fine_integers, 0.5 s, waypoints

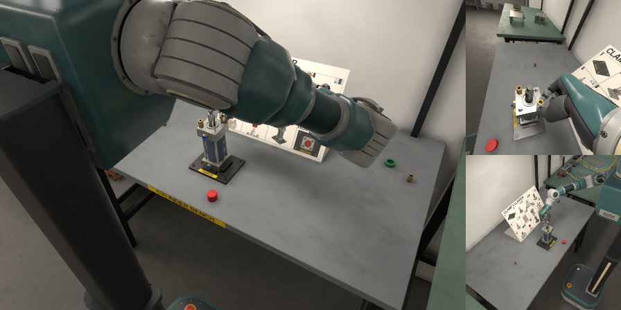R 434 84 193, -37 23 -90, 54 84 -1, 1, tips 15 35 124, 16 58 125, 6 44 70, -9 40 62, -21 39 56. Base. Camera -219 -387 771, 61 42 -67, 52 -85 -6
43444,8408,19319,-7635,-25972,-1602,107,1453,3465,12380,1583,5765,12545,635,4377,7046,-944,4042,6217,-2062,3903,5626,0,0,0

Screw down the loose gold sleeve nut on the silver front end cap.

43169,8474,19319,-18765,-20514,-4129,0,1589,4602,12055,1795,4586,12135,641,4392,6465,-1000,4121,5656,-2094,4015,5213,0,-7,1
